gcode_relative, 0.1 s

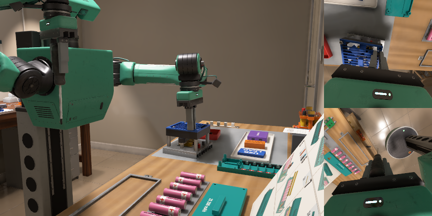R 334 -327 304, -1 0 -100, -95 32 1, 29. L 563 18 105, 6 -1 -100, -7 -100 0, 7. Base. Camera 877 -852 309, -43 89 -15, 90 44 -1

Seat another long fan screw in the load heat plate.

T1 G91 G1 X0.0 Y0.0 Z0.0 A0.0 B0.0 C0.0 S0.0
T2 G91 G1 X-0.5 Y0.5 Z1.3 A-0.3 B-2.8 C0.0 S0.0
